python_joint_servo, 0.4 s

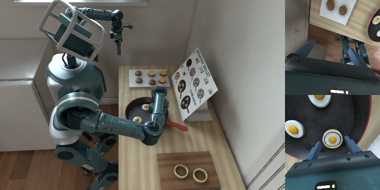R joints 76 18 -91 90 -104 84 -41, 453 -27 41, 1 1 -100, 92 40 1, 76. L joints 38 109 -15 131 117 -98 34, 262 373 282, 0 0 -100, 0 -100 0, 110. Torso joints 380. Base. Camera 190 -853 1068, 14 70 -70, 99 -16 3
right.servo_j([1.328, 0.319, -1.591, 1.569, -1.811, 1.465, -0.717])
right.gripper.move(0.076)
left.servo_j([0.667, 1.894, -0.268, 2.285, 2.042, -1.708, 0.598])
left.gripper.move(0.110)
torso.move(0.380)
base.move(0.000, 0.000, 0.000)

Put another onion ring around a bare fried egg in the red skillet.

right.servo_j([1.388, 0.497, -1.519, 1.690, -1.741, 1.537, -0.561])
right.gripper.move(0.086)
